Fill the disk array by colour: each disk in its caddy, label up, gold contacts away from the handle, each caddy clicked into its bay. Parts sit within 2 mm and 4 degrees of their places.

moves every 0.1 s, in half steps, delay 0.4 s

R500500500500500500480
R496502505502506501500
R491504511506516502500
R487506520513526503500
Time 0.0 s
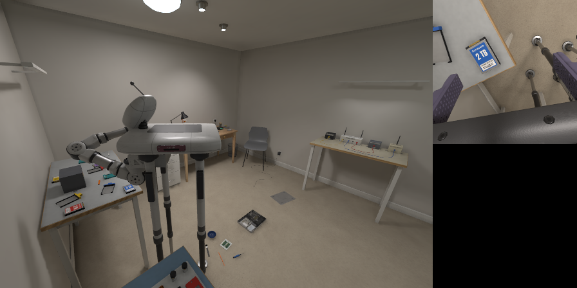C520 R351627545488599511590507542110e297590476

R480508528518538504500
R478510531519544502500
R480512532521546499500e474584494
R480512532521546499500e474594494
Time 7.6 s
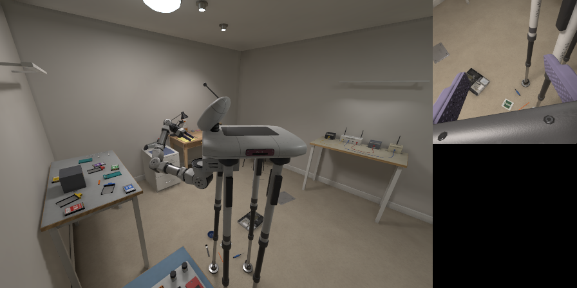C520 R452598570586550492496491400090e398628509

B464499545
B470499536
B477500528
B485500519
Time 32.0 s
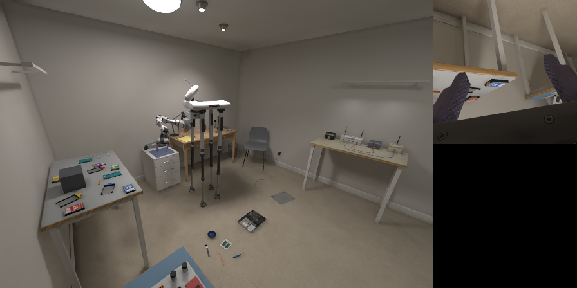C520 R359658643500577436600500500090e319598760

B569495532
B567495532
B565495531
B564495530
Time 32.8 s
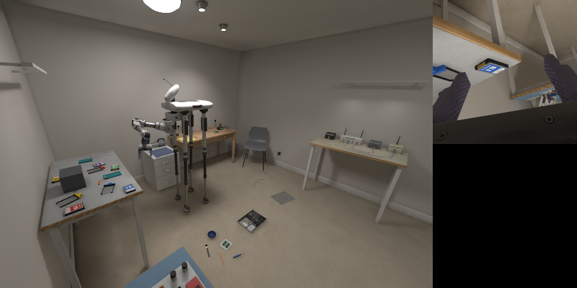C520 R336658596513577437598500520090e273598703

B553496526
B551496524
B549496523
B546496521
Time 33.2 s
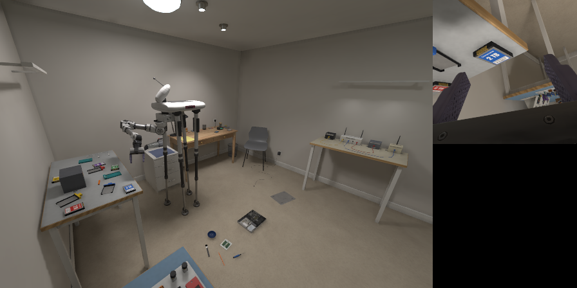C520 R328658575519577439596500529090e256598676

B543496520
B540496519
B537497518
B534497516
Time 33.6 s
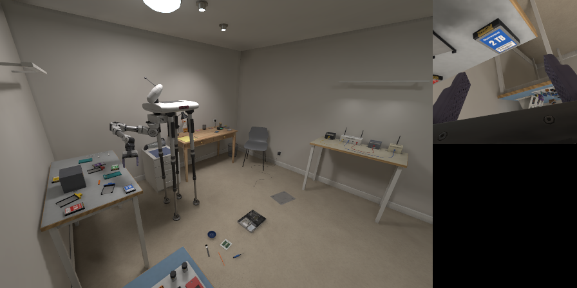C520 R324658556523577440593500536090e244598652

B531497514
B527497513
B524498512
B521498510
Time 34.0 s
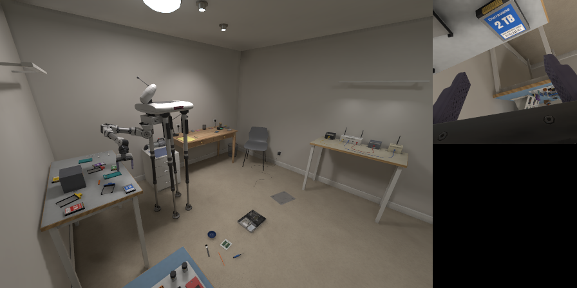C520 R321658541527577442591500541090e236598632

B519498508
B515499507
B511499506
B508499504
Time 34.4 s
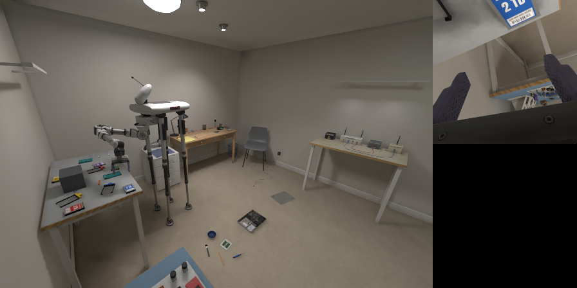C520 R320658531529577443589500545090e231598618

B505499502
hold
hold
hold
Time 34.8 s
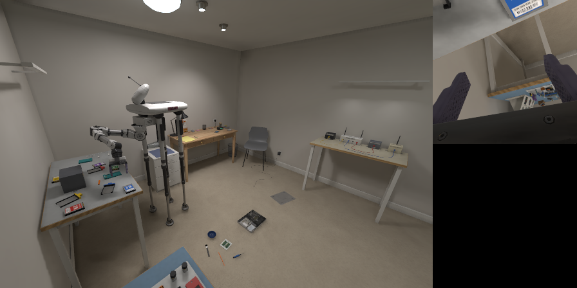C520 R319658525530577443588500547090e229598610

hold
hold
R506516505500496500500
R513534513502490501500
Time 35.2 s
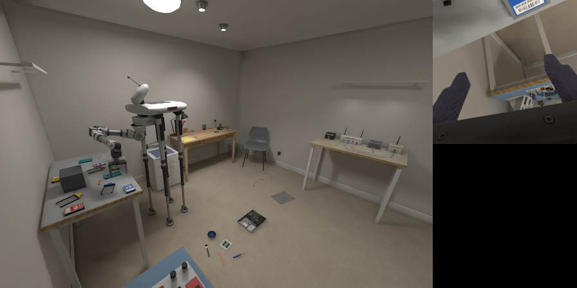C520 R319658524531577444588500547090e228598609

R521556519503484502500
R525570523503480502500
R525568523503478502500
R519558521503482502500
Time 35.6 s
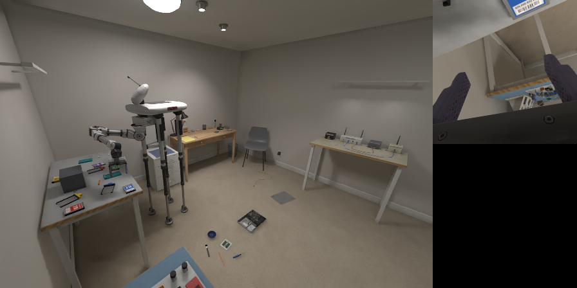C520 R319660524531577444588500548090e228598609

R513542516502488501500
R510528510502492501500
R505512504
R502504501500498500500
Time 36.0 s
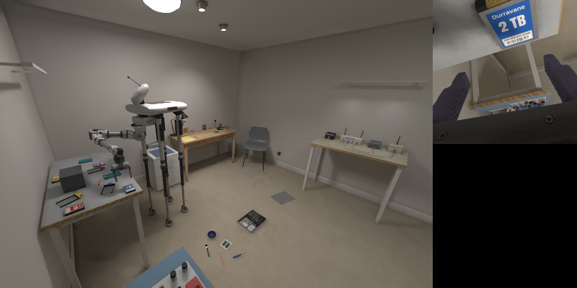C520 R324673529537578451580500560090e229605606

hold
hold
R505514494
R514528488499498502500
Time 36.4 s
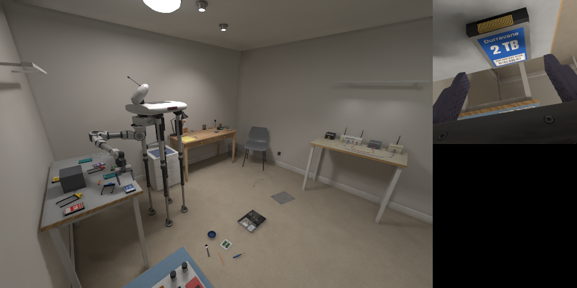C520 R327680531540579454576500565090e229608604

R520536485499496502500
R519536482
R514528486
R510518490
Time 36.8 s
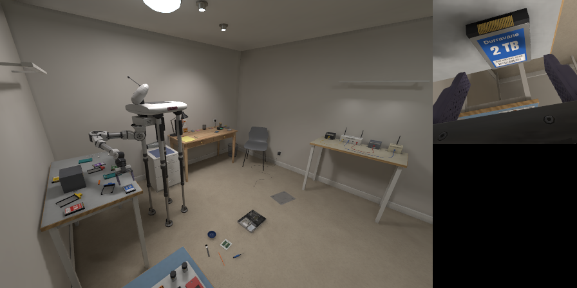C520 R327681531540579454575500566090e229609604

R504510495
hold
R500500500
hold
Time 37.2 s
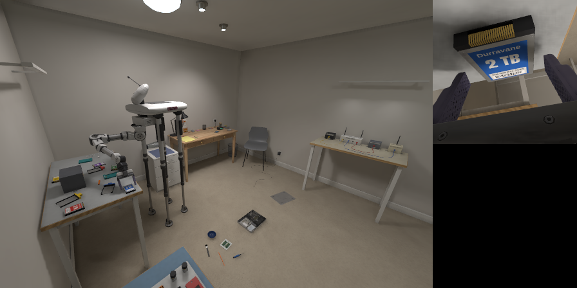C520 R331688528541579454574501567090e232614598

R500500500502500501460
R500500500502500501460
R500498500500500500460
hold
R500500500500500500460
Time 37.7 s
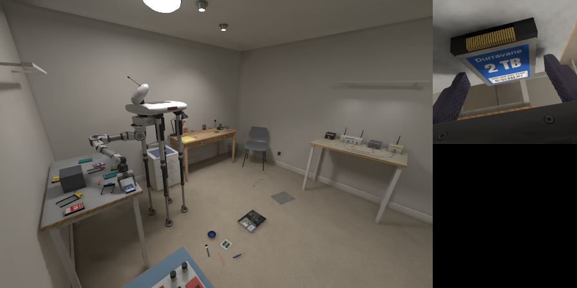C520 R331689527540579454574501567090e233616598

R500502500500500500490
R500496500500500500490
R500476500500500500490
R498452499499506502500
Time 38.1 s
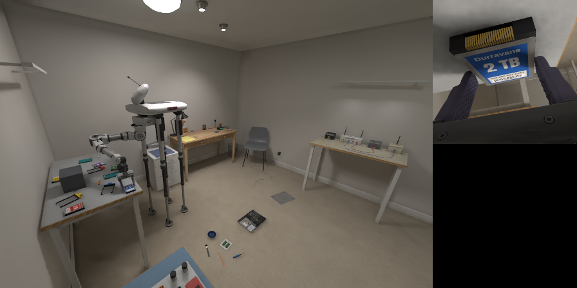C520 R332689527540580455574501567070e233615597

R488452496499524502500e494494508
R478462493500542500500
R473476492498552499500
R473486492498554499500
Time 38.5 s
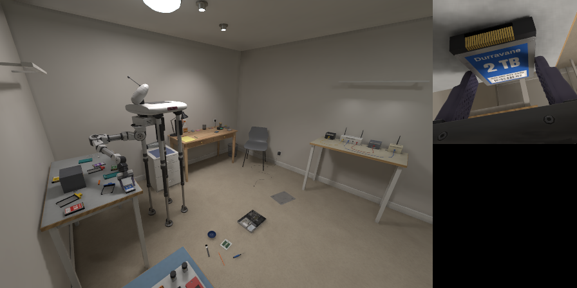C520 R332687527540580455574501567069e233613597

R472490493500554500500
R472492496500554500500e520518475
R472492496499554502500e524518470
R472492496499552502500e524514470
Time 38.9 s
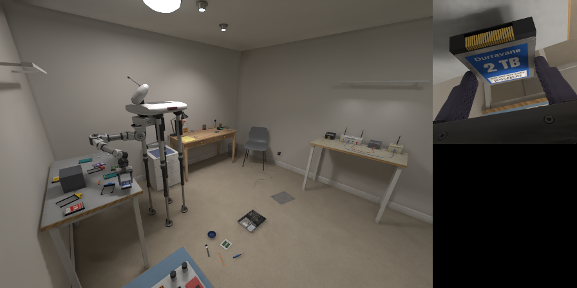C520 R327679526526579445590501544069e233614598

R472492496500552500500e526514470
R473494499500554500500
R473494499500554500500
R474494500500554500500
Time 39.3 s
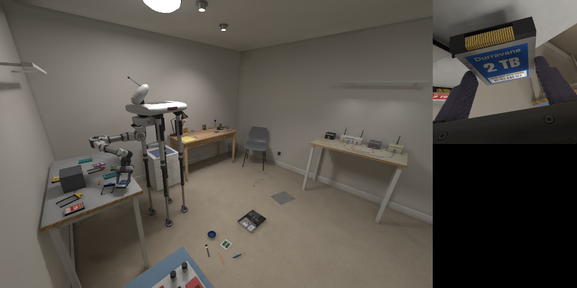C520 R321677524502579439600501505069e236618593

R474496500500552500500e533486468
R475498503502552501500e536456465
R475496503500554503500
R478498503499554502500e539446470
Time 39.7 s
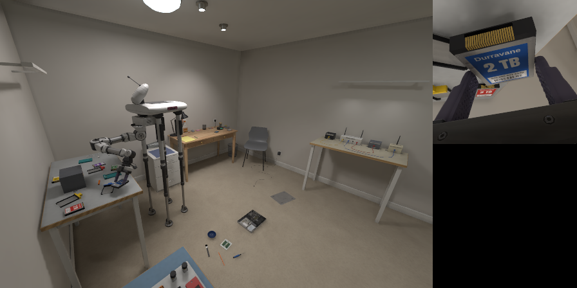C520 R315675523478579443594501465069e243621586

R478500503500552500500e538432474
R478498503500552500500e537444479
R478502505500552500500e535458482
R479502504500554500500e536458483
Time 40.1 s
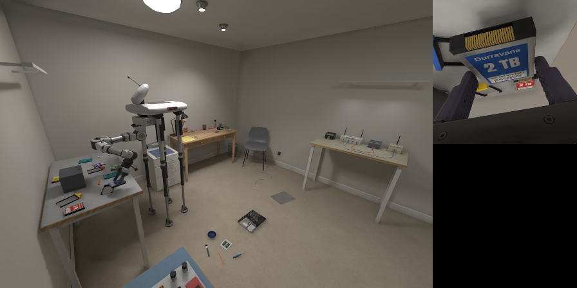C520 R309675523456579456572502430069e250616579

R479502504500554500500e534462486
R482502504500552500500e533466488
R482504504500552500500e529476490
R481504505500552500500e526484490
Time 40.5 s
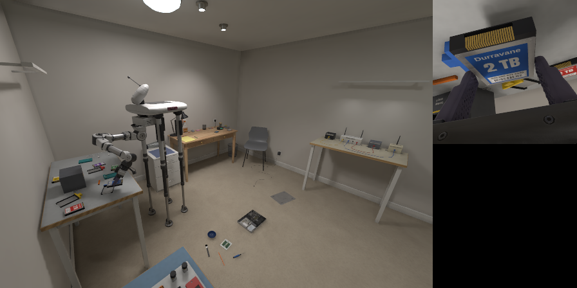C520 R304675524442578477539501408069e258604574

R483504505499552502500e522490492
R483504505499552502500e515504491
R483506505500552500500e507508495
R483508505500552500500e509502495
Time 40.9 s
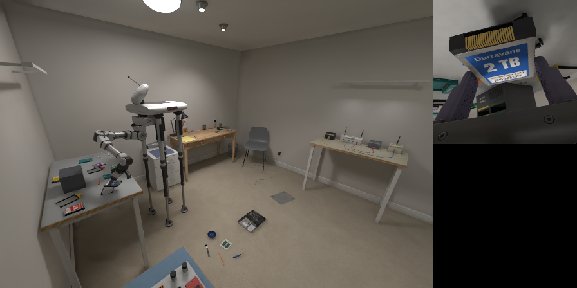C520 R299676525438578502498501400069e266597571

R486508502500552500500e505506497
R489506501500552500500e500514497
R488508503500552500500e490524500
R486506502500550500500e487526500
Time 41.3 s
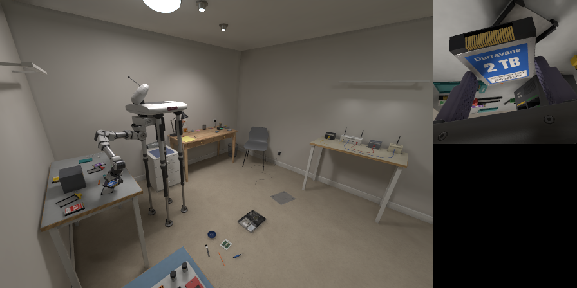C520 R295677526443578525459500409069e269596569

R487506500500546500500e489520501
R490506500500540500500
R493504499502530501500
R494502501502520501500
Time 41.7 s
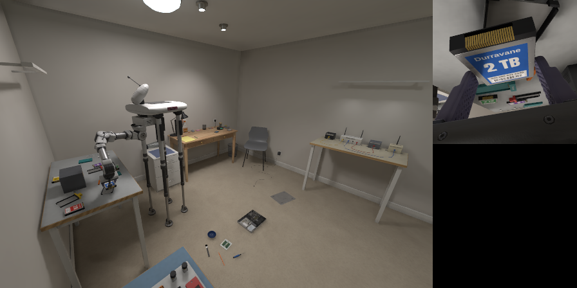C520 R292679526458579545426500432069e269600569

hold
hold
hold
R497510498497502500500
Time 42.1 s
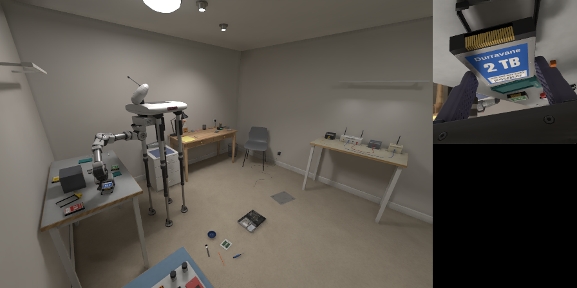C520 R290681526474579556409500458069e266603569

R495522496494502501500
R496526499
R498522499497500500500
R500516500
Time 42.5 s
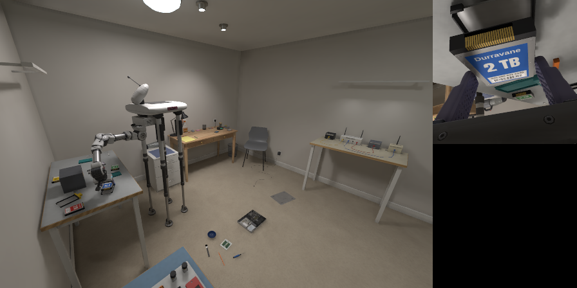C520 R290681526476578557408500461069e266604569

R500512500
R500510500
R501506498
R500502500
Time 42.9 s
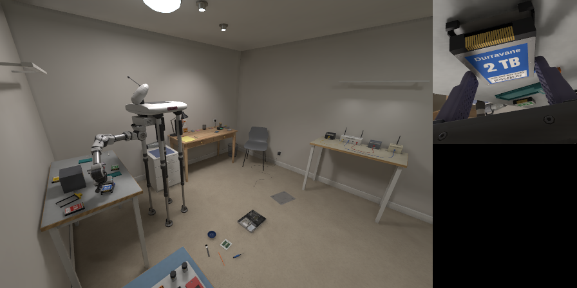C520 R289686526476580555407498462069e265606569

hold
R500500500
hold
R500502500500500500517
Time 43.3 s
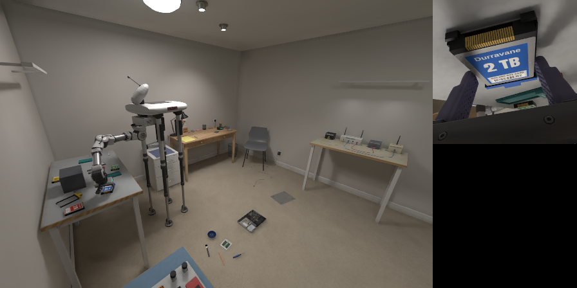C520 R289688526476580555407498462069e266607569

hold
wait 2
R500496500
R498476499500498500500
R497454495500494500500
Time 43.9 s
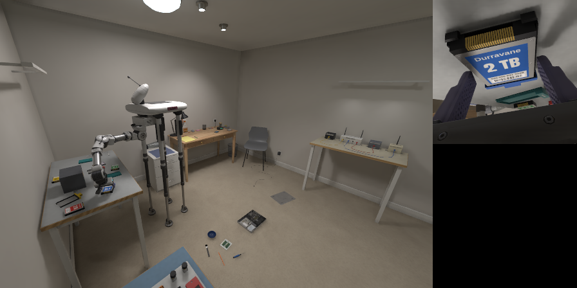C520 R289688526476580555407498462082e266608569

R491452480500476500500
R485464465500458500500
R482476455502452501500
R480482454502450501500
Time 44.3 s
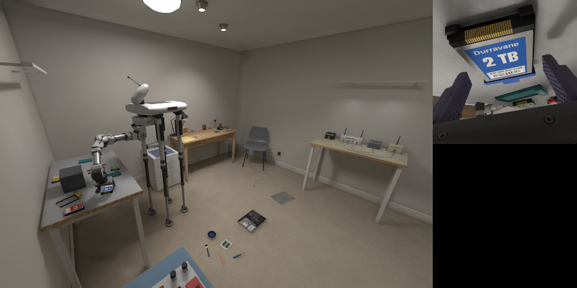C520 R288685526475580555408498461086e265606569

R480484454500448500500
R480484454500448500500
R483490454500448500500
R483494451499448502500
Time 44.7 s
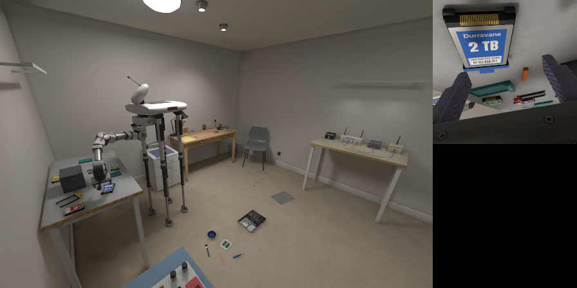C520 R285678518460579546424498435086e270602568

R483496451499448502500
R485498452500450500500
R485502452500450500500
R486506450499448502500
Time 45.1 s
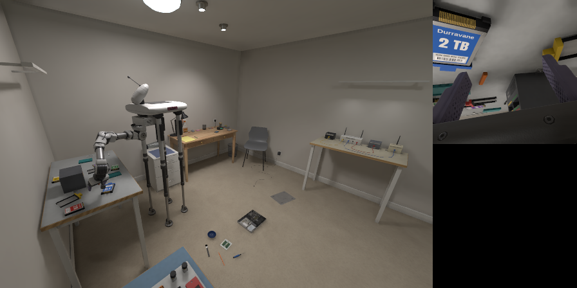C520 R281675507445579527455499411086e273599567

R486506450499448502500
R487506452500450500500
R489508450500450500500
R490512451499448502500
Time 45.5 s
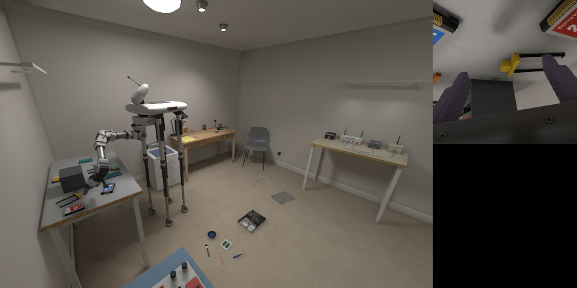C520 R278674496438578504492499400086e273596567

R489512453499450502500
R490512454500452500500
R491512457500456500500
R493512464498460499500
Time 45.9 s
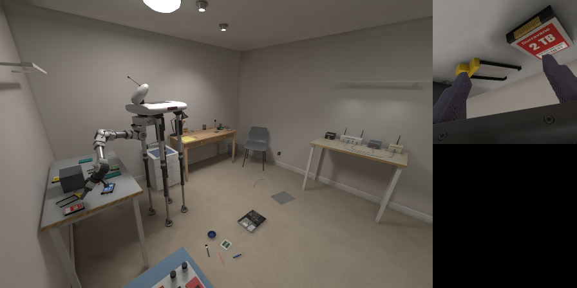C520 R275676486440578481531500405086e270595569

R496508473498470499500
R498504483499482502500
R499502492499492502500
hold
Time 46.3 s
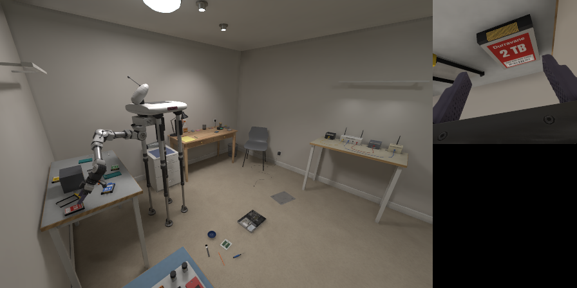C520 R274679476450577461562501422086e265596571

hold
hold
R492512494500500500504
R484526488
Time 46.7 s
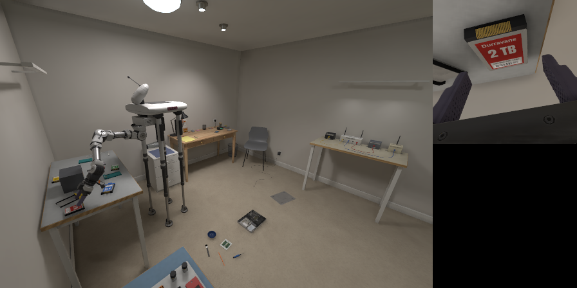C520 R273680473455577455571501430086e263596573

R479534481501500498500
R479534481
R484526485
R490516490
R497508495
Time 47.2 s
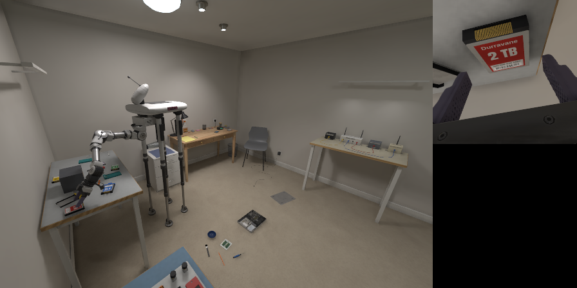C520 R271683472455577455571501430086e263599572

hold
hold
hold
R499500502500500500460
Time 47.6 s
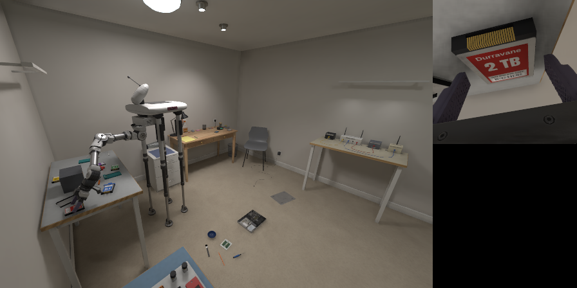C520 R268688468455578456571501430090e264604570

R500500500500500500460
R500500500500500500460
R500500500
hold
R500500500500500500460
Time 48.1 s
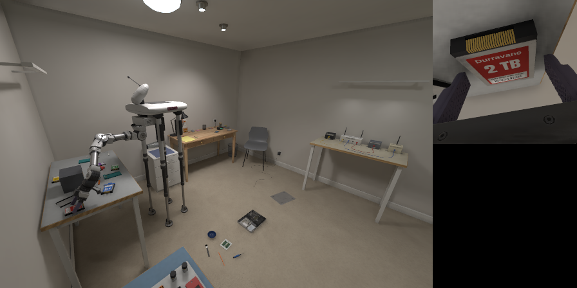C520 R268689468455578455571501430090e264605570

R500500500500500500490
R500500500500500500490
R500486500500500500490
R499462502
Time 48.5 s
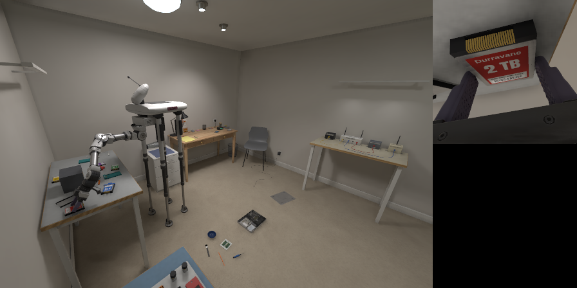C520 R268689468455578455571501430070e264605570

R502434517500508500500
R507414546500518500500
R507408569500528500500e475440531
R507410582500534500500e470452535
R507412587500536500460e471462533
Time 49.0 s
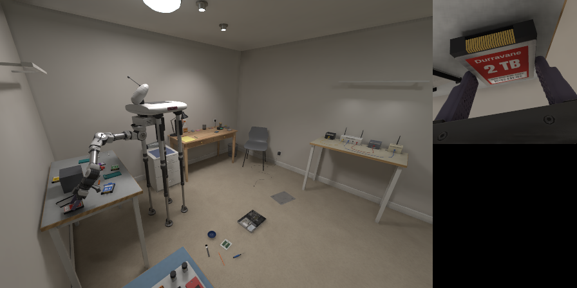C520 R268683469455578456571501429070e263602571

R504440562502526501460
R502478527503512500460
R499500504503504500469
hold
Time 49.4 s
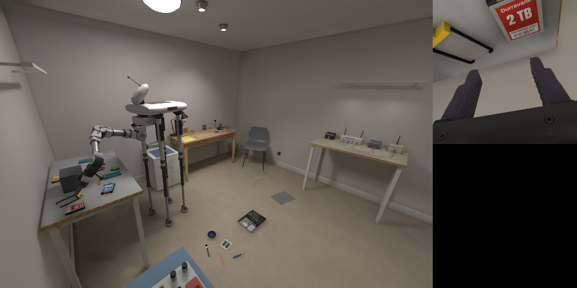C520 R269664484447577465554500416053e258590577

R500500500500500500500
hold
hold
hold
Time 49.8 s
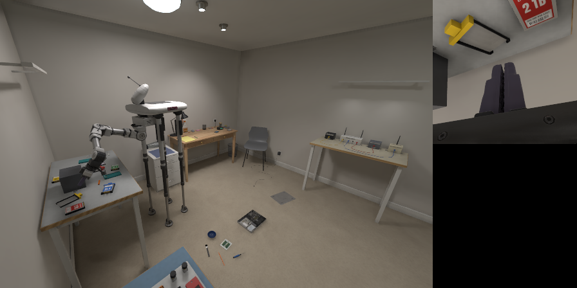C520 R270658489444577471547500412000e256586580

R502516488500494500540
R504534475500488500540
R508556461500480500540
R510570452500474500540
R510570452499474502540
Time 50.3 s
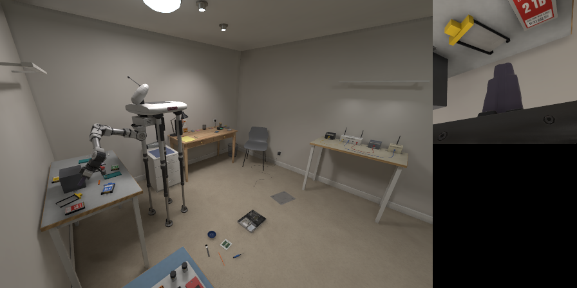C520 R270658489444577470547500412000e256586580

R510560459499478502540
R508542471500484500540
R503526480500490500529
R503514490
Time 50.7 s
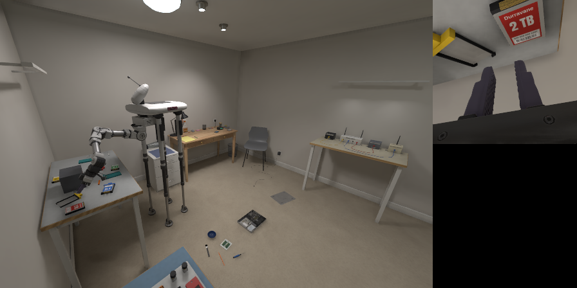C520 R271669482449578463559501419032e257594577

hold
hold
hold
R492512494500498500500
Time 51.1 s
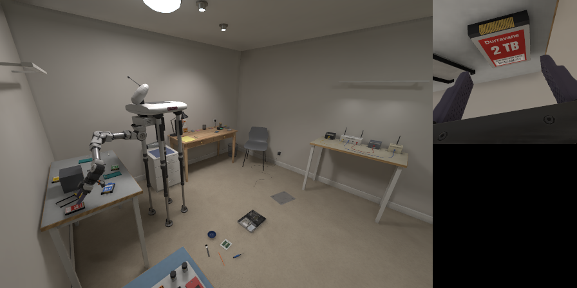C520 R273679475453577457568501427089e259601574

R484524485
R479532481
R479534481
R484526485497500500500
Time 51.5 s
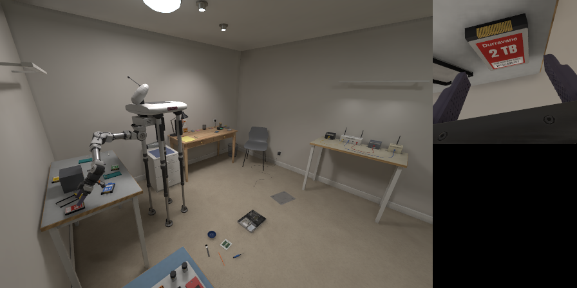C520 R273680474453577457569501427090e260601573

R492516491
R495508496
hold
hold
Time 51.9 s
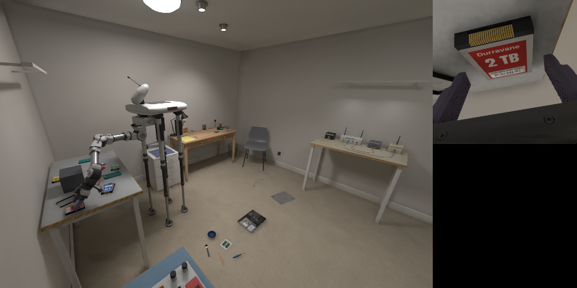C520 R268687470453577457569501428090e261606572

hold
R500500500500500500460
R500500500500500500460
R500500500500500500460
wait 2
R500500500500500500460
R500500500500500500490
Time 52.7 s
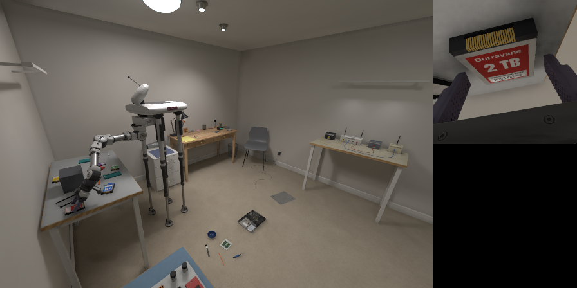C520 R268688469454577456569501428090e261608572

R500500500500500500490
R500486500500500500490
R502462501
R502434517500506500500
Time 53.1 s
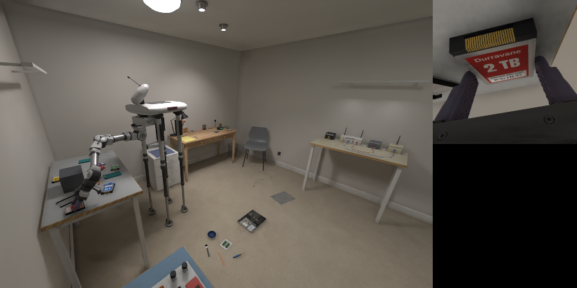C520 R268688469454577456569501428070e261608572

R504412544500518500500
R506404566500528500500
R509406579500532500500
R508410586502536501500
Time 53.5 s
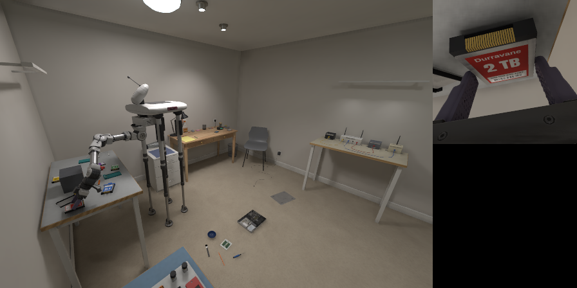C520 R268683470453577456569501428069e260606572

R506412589503538500500e482458529
R502416594500542500500e478468531
R496422599500546500500
R492432601502550501500
